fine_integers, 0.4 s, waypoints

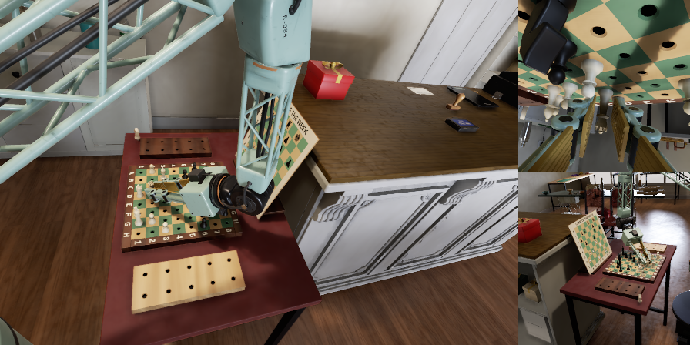R 426 -358 57, 56 66 -50, -77 64 0, 24. Base. Camera -160 -396 662, 69 -33 -65, -27 -94 19
42635,-35803,5674,-9059,19316,5203,2369,0,0,0

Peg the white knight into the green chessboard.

43276,-35034,12011,-9266,20009,5807,2350,-7,1,1
